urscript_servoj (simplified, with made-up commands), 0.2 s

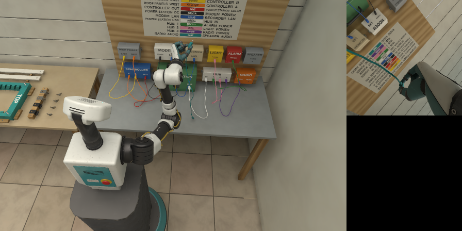R joints 59 20 126 8 -88 -83, 521 -369 1437, 70 -70 11, 71 71 0, 1, tips 15 35 124, 17 58 125, 7 45 63, -10 42 56, -22 42 52. Torso joints 373. Base. Camera -465 -330 2168, 60 2 -80, 5 -100 1
servoj([1.0260, 0.3459, 2.1933, 0.1373, -1.5368, -1.4469])
rq_move(252)
set_thumb([0.015, 0.035, 0.124])
set_index([0.017, 0.058, 0.125])
set_middle([0.007, 0.045, 0.063])
set_ring([-0.010, 0.042, 0.056])
set_little([-0.022, 0.042, 0.052])
set_torso([0.373])
set_base([0.000, 0.000, 0.0000])

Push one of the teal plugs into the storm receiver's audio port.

servoj([1.0260, 0.3475, 2.1943, 0.1386, -1.5372, -1.4457])
rq_move(255)
set_thumb([0.015, 0.042, 0.122])
set_index([0.017, 0.052, 0.123])
set_middle([0.007, 0.045, 0.064])
set_ring([-0.010, 0.043, 0.056])
set_little([-0.021, 0.041, 0.051])
set_base([0.000, -0.051, -0.0013])
